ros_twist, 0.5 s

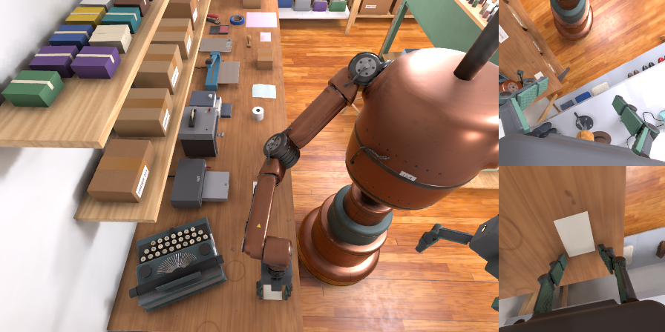R 673 -20 29, 17 18 -97, -71 71 0, 75. L 459 240 477, 0 0 -100, 0 100 0, 138. Camera 851 53 1042, -40 -42 -81, -73 69 0

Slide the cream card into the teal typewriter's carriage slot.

right_twist: {linear: {x: 0.000, y: -0.001, z: -0.010}, angular: {x: 0.00, y: 0.00, z: 0.00}}
right_gripper: {position: 0.075}
left_twist: {linear: {x: 0.000, y: 0.000, z: 0.000}, angular: {x: 0.00, y: 0.00, z: 0.00}}
left_gripper: {position: 0.138}
